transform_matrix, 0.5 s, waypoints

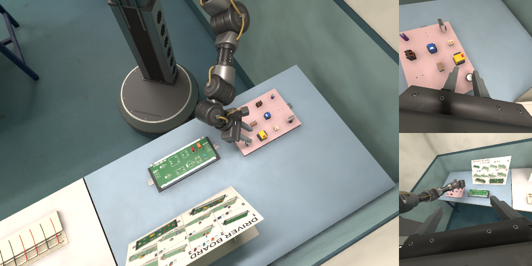R 333 48 613, 28 78 -56, 92 -39 -9, 110. L 417 644 83, -8 66 -74, 99 12 0, 32. Camera 787 626 1037, -33 -16 -93, -26 96 -7
right matrix: 0.289 0.916 0.277 0.333 0.490 -0.391 0.780 0.048 0.822 -0.090 -0.562 0.613; gripper: 0.110
left matrix: -0.087 0.993 -0.078 0.417 0.739 0.116 0.664 0.644 0.669 0.000 -0.744 0.083; gripper: 0.032

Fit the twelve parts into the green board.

right matrix: 0.290 0.916 0.278 0.333 0.489 -0.392 0.779 0.047 0.822 -0.090 -0.562 0.613
left matrix: -0.459 0.777 -0.431 0.355 0.571 0.630 0.527 0.729 0.681 -0.004 -0.732 0.072
